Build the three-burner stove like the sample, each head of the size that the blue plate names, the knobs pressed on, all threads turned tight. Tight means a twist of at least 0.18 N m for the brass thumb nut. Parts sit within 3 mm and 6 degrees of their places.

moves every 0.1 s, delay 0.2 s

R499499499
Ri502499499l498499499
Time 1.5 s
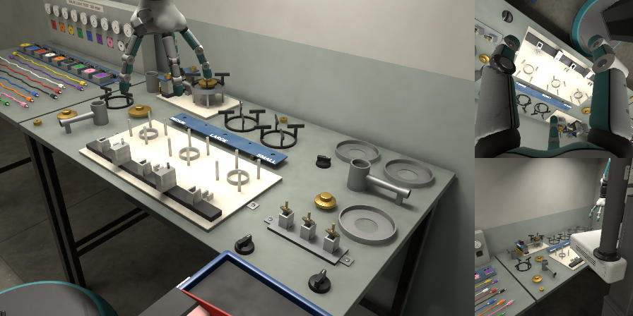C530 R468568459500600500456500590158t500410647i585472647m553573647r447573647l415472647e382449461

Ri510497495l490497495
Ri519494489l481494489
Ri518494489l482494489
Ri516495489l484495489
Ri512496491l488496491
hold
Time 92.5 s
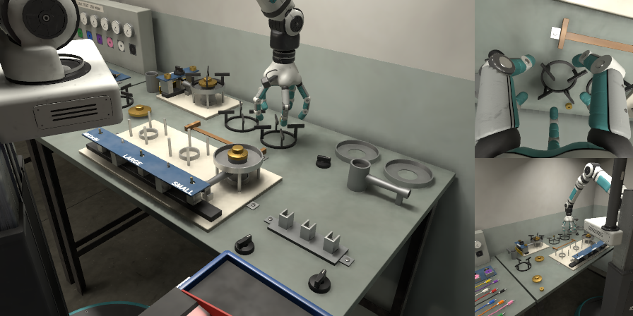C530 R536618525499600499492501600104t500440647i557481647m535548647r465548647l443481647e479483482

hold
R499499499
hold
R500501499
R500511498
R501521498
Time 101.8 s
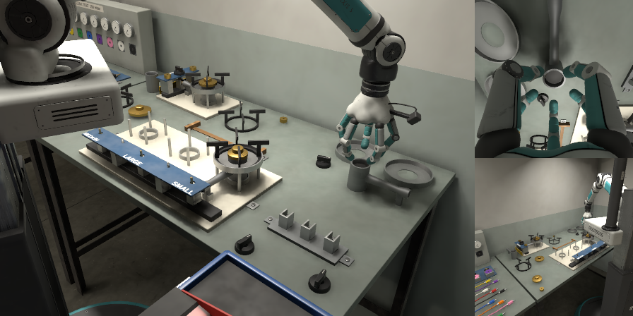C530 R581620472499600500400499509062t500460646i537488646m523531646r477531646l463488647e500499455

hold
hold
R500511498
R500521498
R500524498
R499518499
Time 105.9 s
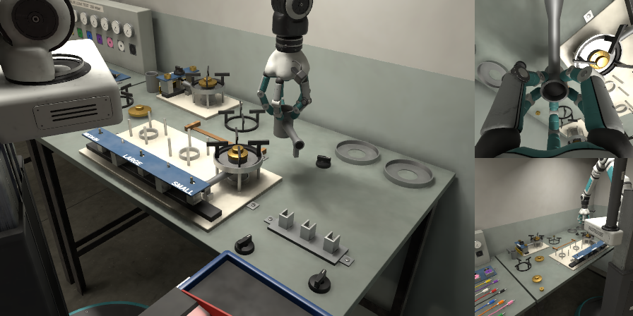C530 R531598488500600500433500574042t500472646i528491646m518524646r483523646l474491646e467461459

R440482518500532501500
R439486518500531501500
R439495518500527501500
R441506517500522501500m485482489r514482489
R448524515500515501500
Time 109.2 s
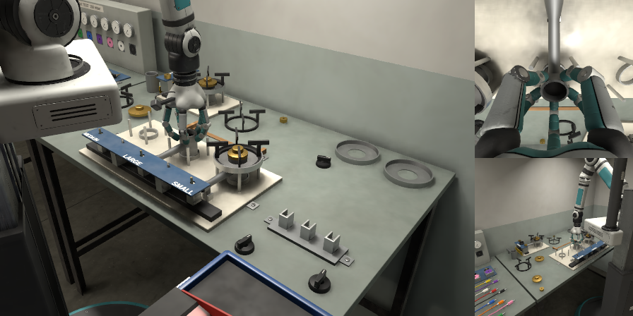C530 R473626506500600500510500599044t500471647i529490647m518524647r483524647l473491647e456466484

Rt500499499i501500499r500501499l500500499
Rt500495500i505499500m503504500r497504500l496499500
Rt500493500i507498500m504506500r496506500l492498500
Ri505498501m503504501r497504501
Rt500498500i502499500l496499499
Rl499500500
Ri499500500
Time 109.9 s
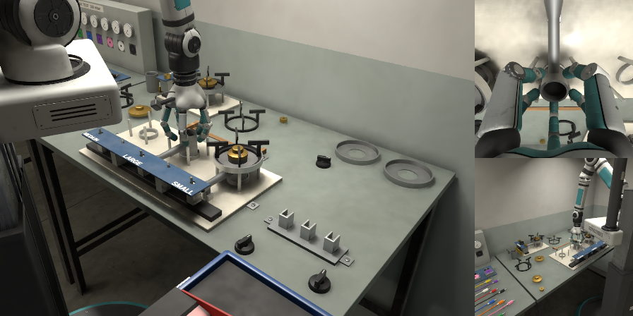C530 R473627506499600500510500599057t500463646i536489646m522530646r479529646l466489647e456466484

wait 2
R500490499
R500480499
R503473502
R508472506500499500500i499501500m499498500r501498500l502500500
R522477518500496500500t500504501i495502500m497495500r503495500l505502500
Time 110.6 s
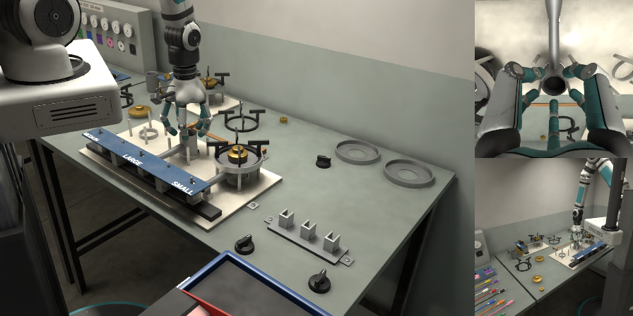C530 R473621506499600500510500599058t500463646i535489647m522530647r478530647l465489647e454463481

R535484529500492500500t500508501i492503500m495493500r505493500l508503500
R543492536500487500500t500510500i495501500m496496500r503495500l505502500
R546498538500483500500t500505500i495501500m496496500r504495500l505501500
R547502538500481500500t500502499i498500499m498498499r502498499l502500499
R547505538501481500500t500506497i490503496m494491496r506492496l510503496
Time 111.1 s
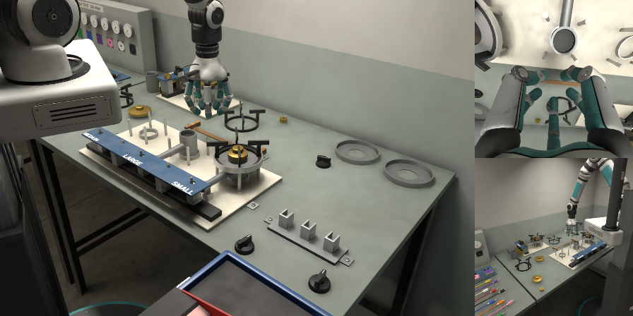C530 R489612520499600500495500600043t500472647i529491647m518525647r482524647l471491647e454462479

R546506539501481499500t500502500i499501500m499498500r501499500l501501500
R546507538501481499500t500501500i499501500m499499500r501499500l501501500
R546508538501482499500t500507497i491503496m494492495r507491495l510503496
R546509538501484499500t500499501i500500501m501501501r499501501l500500501
R544511537501490499500
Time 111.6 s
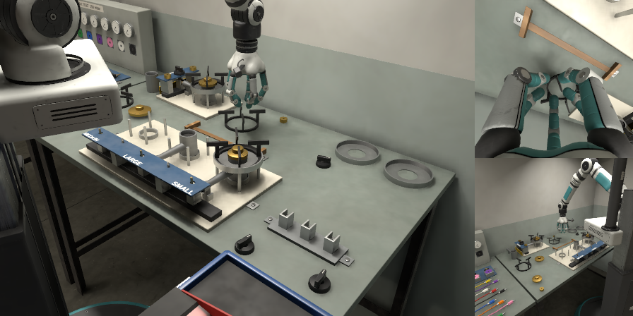C530 R514616541499600499461500592034t500475646i524492645m514520646r486520646l476492646e466477489

R543513536501495499500
R539517532
R534521528
R525522521
R515521512
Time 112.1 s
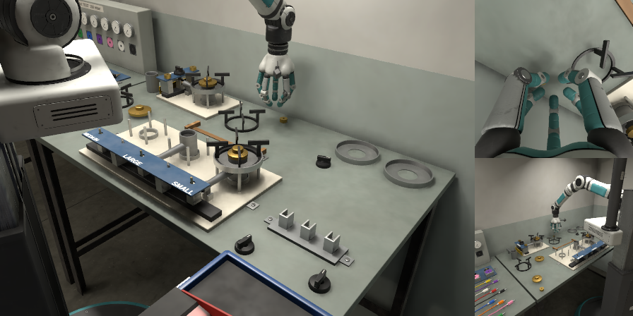C530 R537624560499600499448500586035t500474647i524492646m515521647r485521647l476492646e477502498

R506514505
R501506500
hold
hold
hold
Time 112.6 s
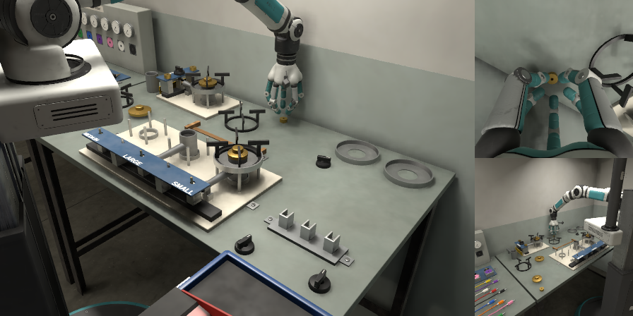C530 R543632565500600500449500586036t500474647i524492646m515521647r485521647l476492646e481520501

hold
R501510499
R501521499
R500524498
R500517499
R500509499
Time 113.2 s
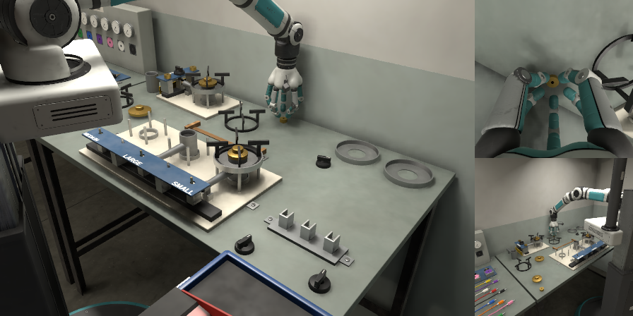C530 R543637565500600500449500586036t500474647i524492646m515521647r485521647l476492646e481524501

hold
hold
Rt500502500i499500500m499499500r501498500l501500500
Rt500505500i496501500m497496500r503496500l504501500
Rt500506500
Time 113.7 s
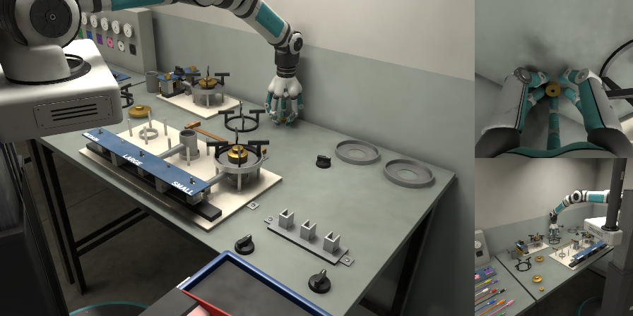C530 R544642565500600500449500586036t500474647i524492646m515521647r485521647l476492646e481529501

Rt500506500i496501500m497496500r503496500l505501500
Rt500506500i496501500m497496500r503496500l505502500
Rt500506500i496501500m497496500r503496500l505502500
Rt500500499i496502500m497495500r500499499l505502500
Ri495502500m500499499l500500499
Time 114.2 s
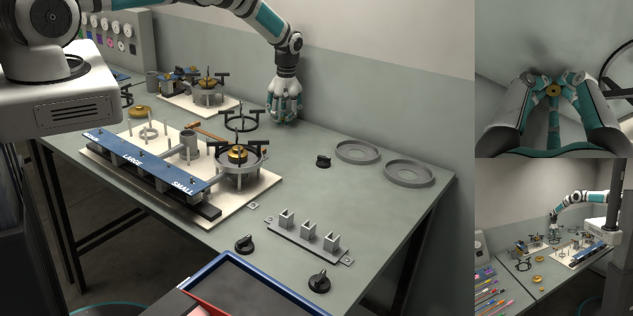C530 R544642565500600500449500586023t500481648i519494647m512516647r488517647l481494647e481529501

Ri495502500
Rt500504498i498501498m496496497r503496498l505502497
Rt500509497i493502495m493491495r507491495l512504495
Rt500510496i490503494m491488494r508489494l515505494
Ri490503494
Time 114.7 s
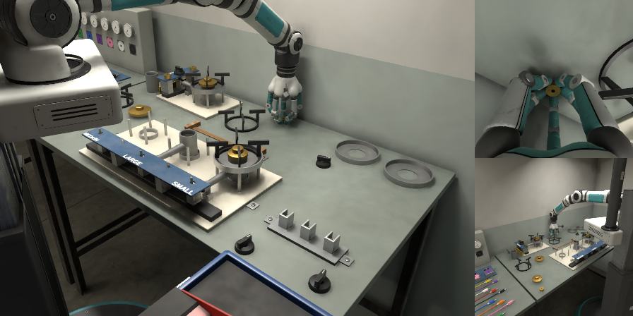C530 R544642565500600500449500586022t500481646i516495647m511515647r488516647l481494647e481529501

hold
Ri491504495l513504493
hold
hold
R499489498
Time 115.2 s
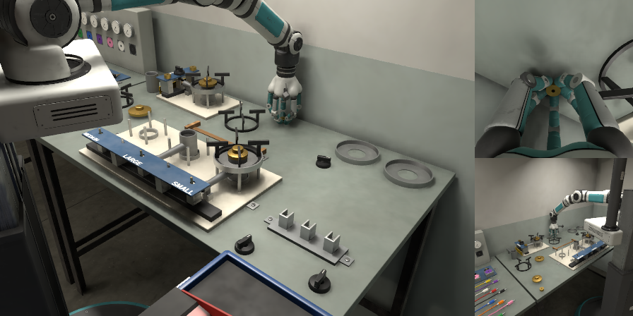C530 R544642565500600500449500586020t500482647i515495646m511514647r489516647l482494647e481529501

R498479496
R493470487t500509496m491489493r506488494l514504493
R486467475
R481467465
R478471458500499501500t500510495m491488492r507488493l515504492
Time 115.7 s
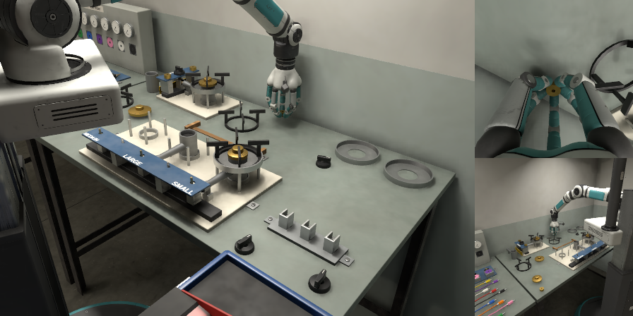C530 R542633562500600500449500586020t500482647i515495646m511514647r489516647l482494647e481519500

R475476453499487501500t500509495i492504495r506489493
R474479451499472500500t500511494i490505494m490487491r507487492l516505491
R474482452499465500500t500512494i489505494m489486491r508486492l518505490
R475484454499464501500i488505493m489486490r508486491l518506489
R480488463499473501500
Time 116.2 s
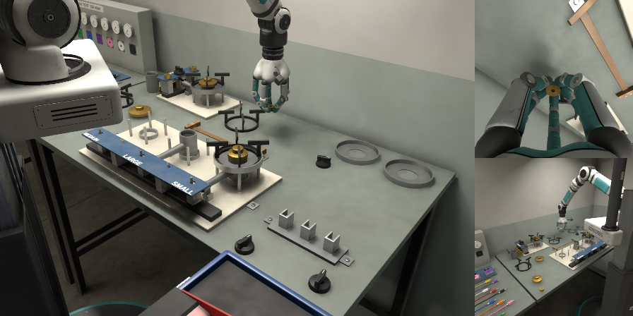C530 R529620539501600501428500569020t500482647i515495646m511514647r489515647l482494647e476488490

R486491474500485500500
R492495486500494500500t500511494i491505495m490487491r507487493l516505491
Rt500509495i494504496m491490493r505490494l514504492
R500499499
R500499499r505489494
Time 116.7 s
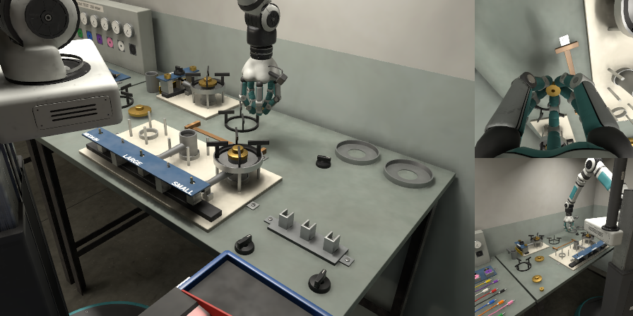C530 R522615525500600501409500541020t500482647i515495646m511514647r489515647l482494647e471475482

Ri493503497m492489493l514504493
B495500506
B485500520
R498498499500500500500 B472500536
B461500550
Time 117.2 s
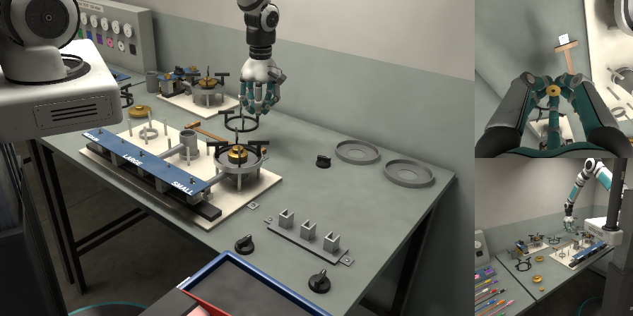C530 R521616525500600500409500541020t500482647i516495646m511514647r489515647l482494647e470475482

B452500561
B447499568
B446499570
B447499568
B452499563
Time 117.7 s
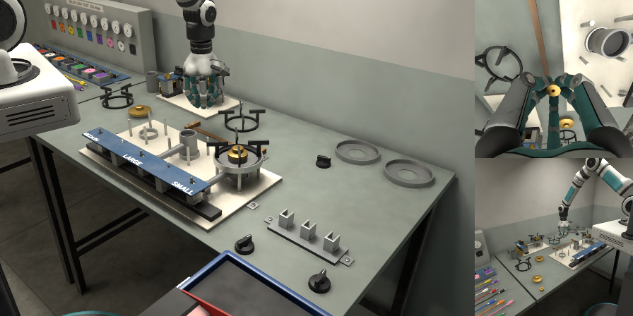C530 R476615537500600500402500520020t500482647i516495646m511514647r489515647l482494647e440475483

B460499554
B470500540
B482500524
hold
Rt501509495m492488492l514505492
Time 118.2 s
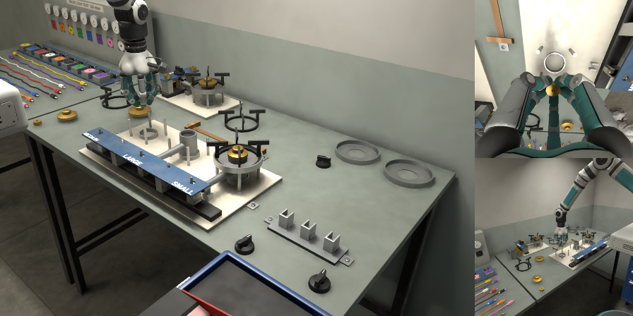C530 R437615538500600500400500501020t500482647i516495646m511514647r489515647l482494647e408475479

R502500500
hold
hold
hold
hold
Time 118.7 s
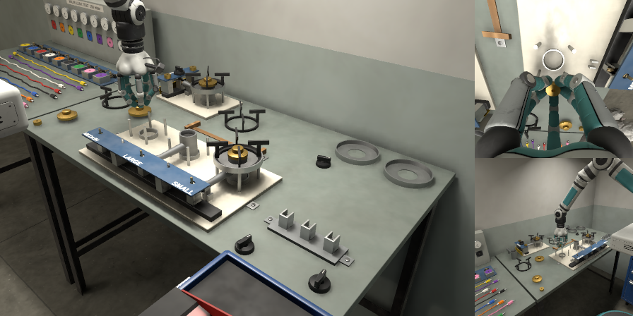C530 R434616539500600500400500500020t500482647i515495647m511514647r489515647l482494647e406475478

hold
R500498489500499500500
R499496476500496500500
R498494461500487500500
R497493450500479500500
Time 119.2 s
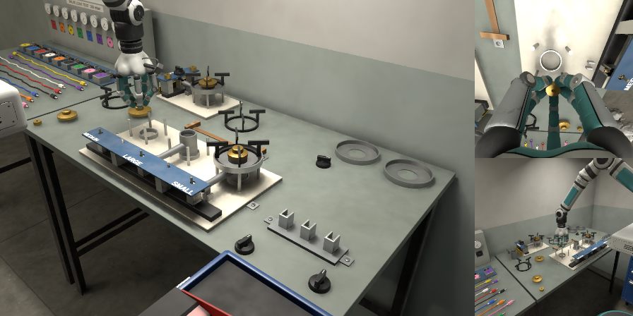C530 R434615536500600500400500499020t500482647i515495647m511514647r489515647l482494647e406474477

R497493444500473500500t501510495i492503496m490489492r506489494l516505491
R497494442500472500500t501511494i491504495m490487491r507488493l517506490
R497495444500474500500t501512494i490504494m489486490r508487492l519506489
R497497450500478500500t501513494i489504494m489485490r508486492
R497499463499486500500t501513494
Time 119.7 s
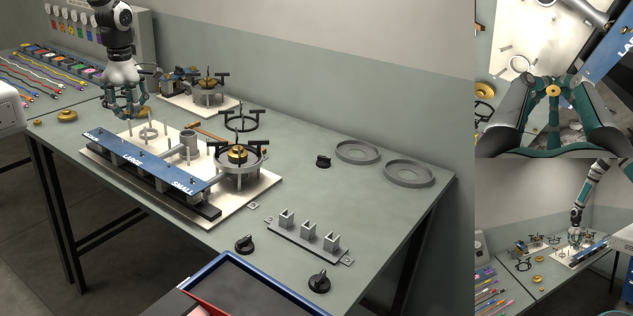C530 R432612509500600501409500458020t500482646i515495646m511514647r489515647l482494647e405463465

R498501476499494500500t501511494i492504495m490487491r506488493l517505490
R499503485t501509495i493503496m491489493r505490495l515504492
R500503490t501509495
R500502494t501509495
Rt501509495
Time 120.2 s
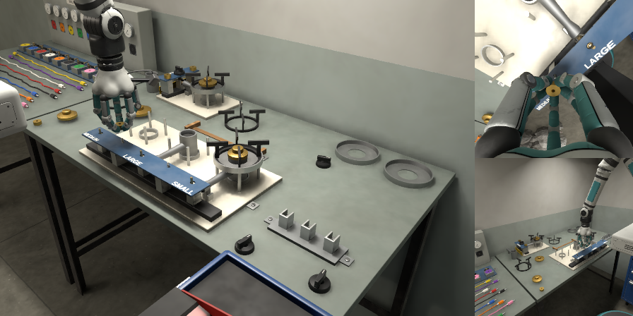C530 R431613494500600500418500442020t500482647i515495646m511514647r489516647l482494647e405459457

Rt501509495
Rt501509495
R500500499t501509495
R501503499t501509495
R502507499t501509495i493504496m490489492r505489494
R502509499t501509495
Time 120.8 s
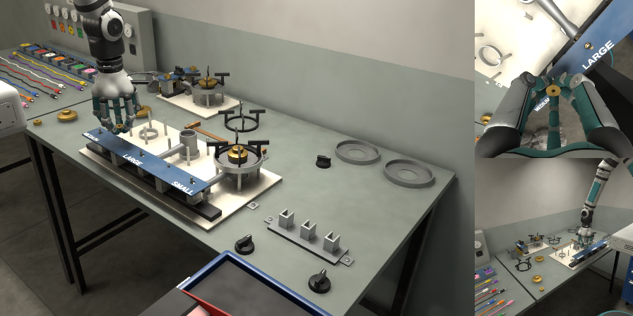C530 R431614493500600500418500443020t500482646i515495646m511514647r489516647l482494647e406459457

R501509499t501509495
R500508498t501509495i493503496m491488492
R500507498t501509495
R500507499t501509496l515505492
R500506499
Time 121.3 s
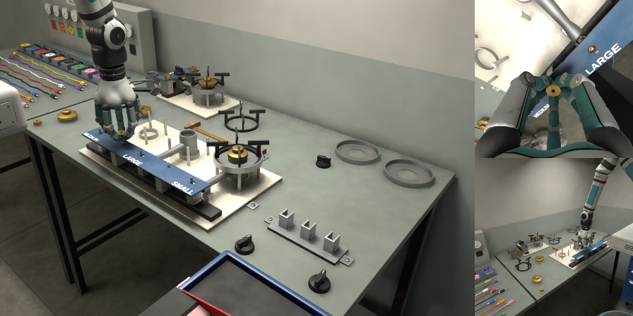C530 R432618493500600500418500443020t500482646i515495646m511514647r489515647l482494647e408462461

R501504499t501510496l516505491
Rt501510495
Rt501510495i492503496m490487491r506488493l517506490
Rt501511494i491504495m489485490r507487492l518506489
R501499498500503500500t501512493i490504494m488484489r508485491l520507488
R500499498500522500500t501512493
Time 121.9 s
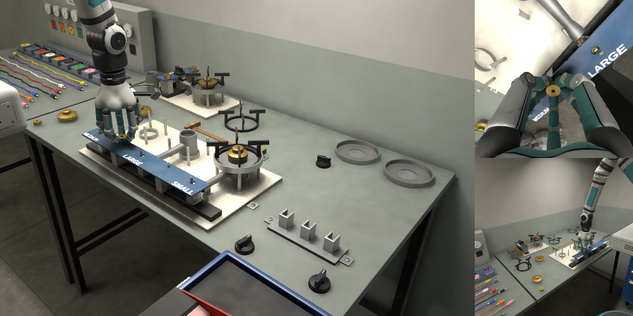C530 R432621493500600500418500443020t500483647i515495646m511514647r489516647l482494647e410464463

R500499498500542500500t501512494l520506488
R500499498500552500500t501512494i490504495
R500499498500553500500t501512494
R500499498500553500500t501512494
R499499498500554500500t501512494
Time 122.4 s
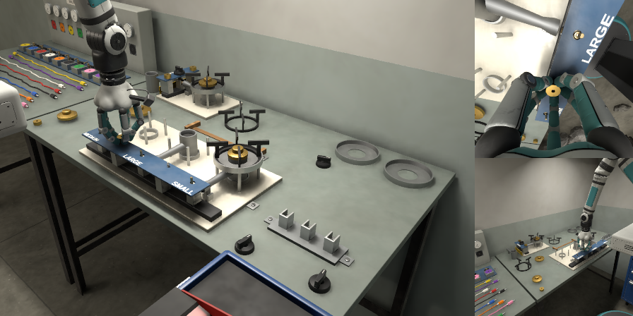C530 R432621493500600500401500490020t500483646i515495646m511514647r489516647l482495647e410464462

R499499499500554500500t502512494
R500499499500554500500t502512493i490505494
R500499499500554500500t502512493l520505488
R500499499500553500500t502512493
R500499499500553500500t502512493
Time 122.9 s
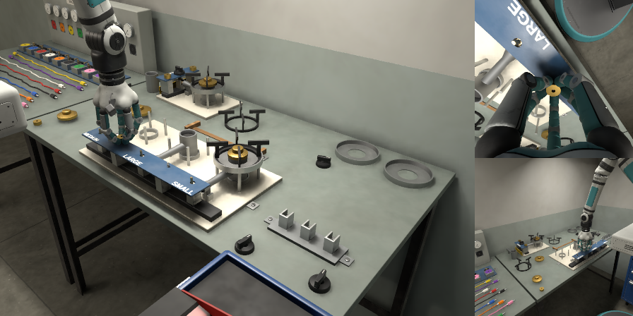C530 R431621493500600500437500578020t500483647i515495646m511514647r489516647l482495647e410464463

R500499499500554500500t502512493r506484491
R500499499500554500500t502512493
R500499500500554500500t502512493
R501498500500553500500t502512493
R501498499500553500500t502512493
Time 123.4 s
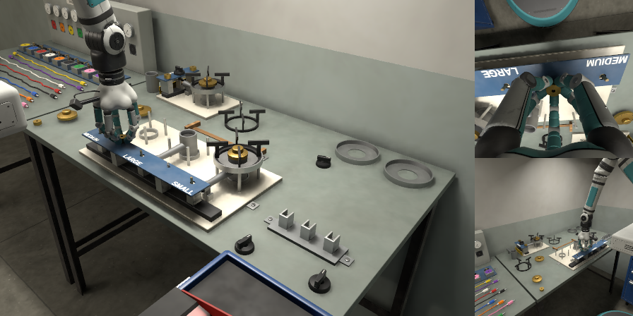C530 R431621494500600500521500598020t500483646i515495646m511514647r489516647l482495647e409464463

R501499499501554500500t502512493
R501498499501554500500t502512494m487485489r506485492
R501498499500554500500t502512494
R501499499500553500500t502513494l520505488
R501498499500553500500t502513493
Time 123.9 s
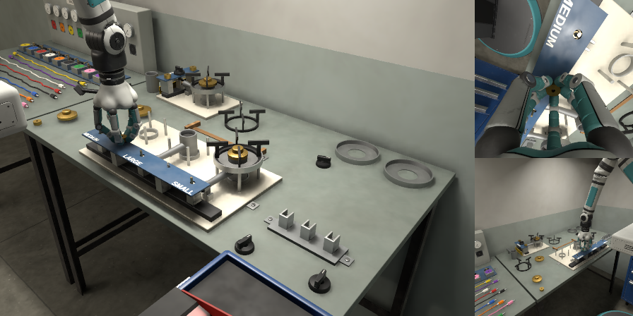C530 R431621494500600500593500536020t500482646i515495646m511513647r489515646l483494647e409464463

R501498499500554500500t502513493
R501499499500554500500t502513493
R501498498501553500500t502513493
R501498498501553500500t502513493
R501498498500554500500t502513493
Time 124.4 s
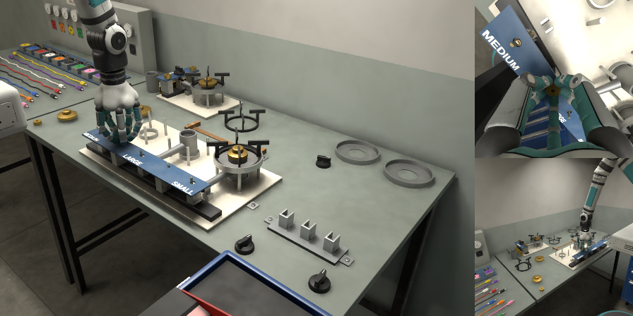C530 R431621494500600500575500434020t500483647i515495646m511514647r489515647l482494647e410464463

R501498498500554500500t502513493
R501499498500551500500t501510495i493504496m490488492r505489494l516504491
R501498498500542500500t500503499i498501499m497496498r502496499l506502498
R501498498500531500500t500499500i501500500m501500500r500501500l501500500
R500499499500517500500l500500499
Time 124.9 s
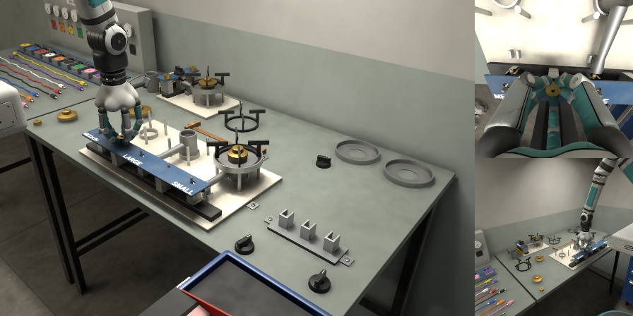C530 R432621494500600500487500401020t500483647i515495646m511514647r489515647l482494647e410464463

R500499499t500501499i499500499m499499499r501499499l502500499
Rt500501499i499500499m499499499r500498499l501500499
R499499499t500499499i502500499m500501499r499500499l500499499
Rt500494500i506499500m503505499r496503499l496498499
R499499499500496500500t500491500i510497500m505508499r494506499l493497499
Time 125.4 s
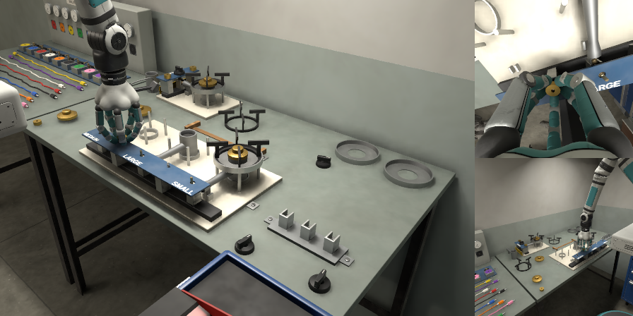C530 R432621494500600500459500409023t500481647i516494646m512515647r488517647l480494648e410464463

R499500498500478500500t500493500i508498501m504507500r496505500l495498500
R500500498500458500500t500498500i504499500m502503500r499502500
R500499499500448500500i501500500
R500499499500446500500m499499500l500501500
R500499499501446500500
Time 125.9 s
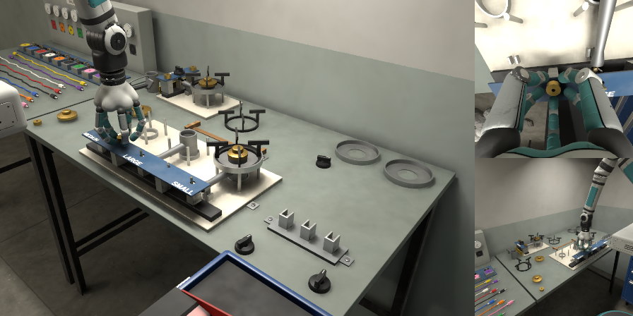C530 R431621494500600500490500400038t500473646i525492646m516522646r484522646l475491647e410464463

R500499498501446500500
R500499498500446500500
R500499499500446500500
R500500499500446500500
R500500499500446500500
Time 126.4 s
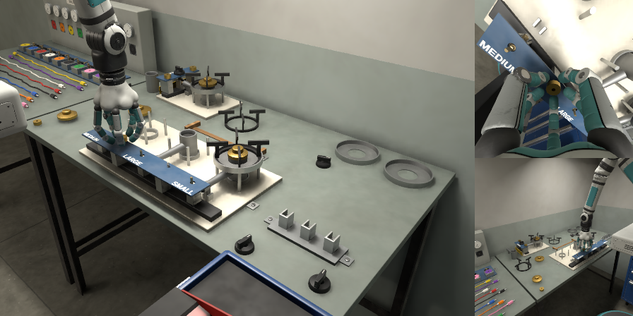C530 R431621494500600500578500438036t500474647i525492646m515521646r484521646l475492647e410464463

R500499499500445500500
R500499499500445500500
R500499498500446500500
R500499498500446500500
R500499499500446500500
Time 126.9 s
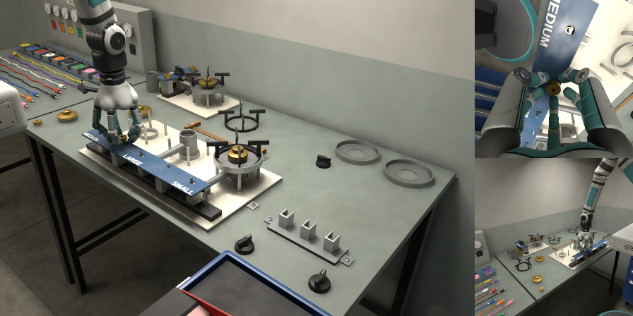C530 R431621494500600500594500533036t500474647i525492646m515521646r484521646l475492647e410464463

R500499499500446500500
R500499499500446500500
R501499498500446500500
R500499498500446500500
R500499499500446500500
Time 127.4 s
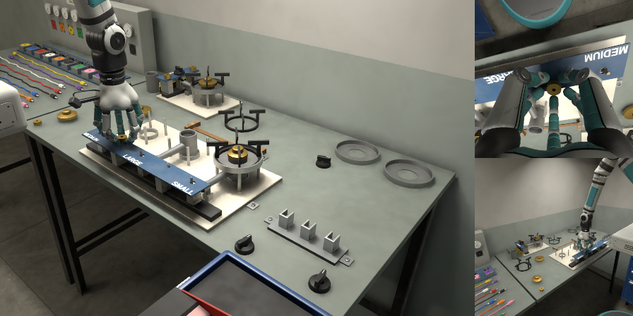C530 R431621494500600500523500597036t500474647i525492646m515521646r484521646l475492647e409464463

R500500499500446500500
R500500499500446500500
R500499499500445500500
R500499499500445500500
R500499499500446500500
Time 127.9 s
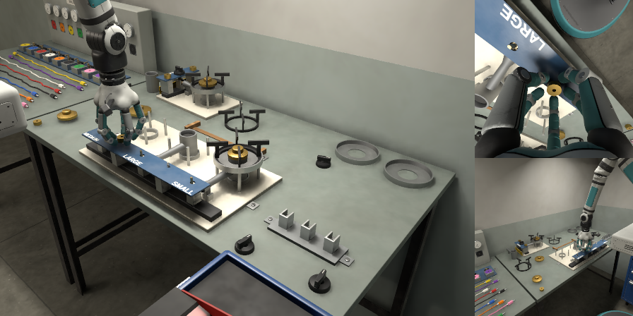C530 R431621494500600500438500578036t500474647i525492646m515521646r484521646l475492647e410464463

R500499498500446500500
R500499498501446500500
R500499499501448500500t500502500i499500500m499499500l502500500
R500499499500457500500t500505500i496501500m497496500r502497500l505501500
R500499499500469500500
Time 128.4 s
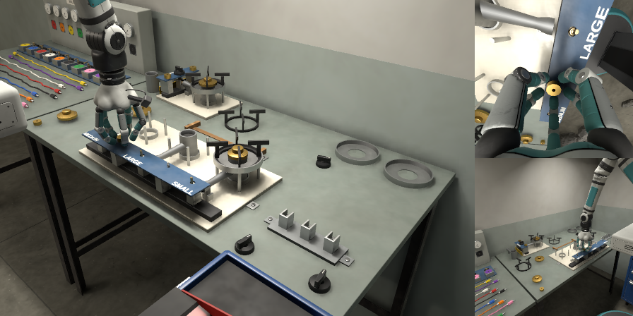C530 R431621494500600500402500479036t500474647i525492646m515521646r484521646l475492647e410464463

R500500499500483500500t500505500i496501500m497496500r502497500l505502500
Rt500505500i496501500m497496500r503497500l505502500
Rt500505500i496501500m497496500r503497500l505502500
Rt500505500i496502500m498498500r503497500l505502500
R500499498500504500500t500500499i496502500m500500499r502496500l501500499
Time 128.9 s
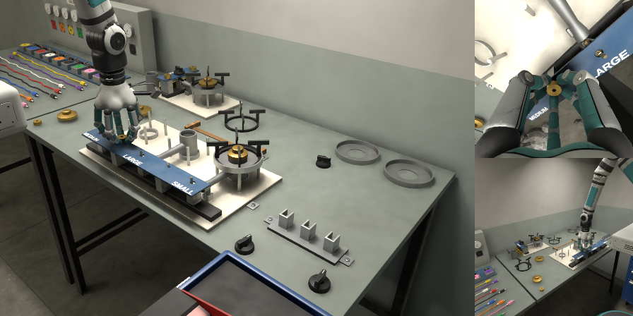C530 R431621494500600500423500436027t500480647i521493646m512517647r486519646l480494647e410464463

R500499498500522500500t500499499i501500500m500500499r502496500
R500500498500542500500t500504498i497501498m497496498r501498499l506501497
R500499498500552500500t500510497i492503496m493491496r504494496l512503495
R501499499500554500500t500514494i486505492m490487492r507490492l517505492
R500499498500555500500t500514493i485505492m489486491r508488492l517505491
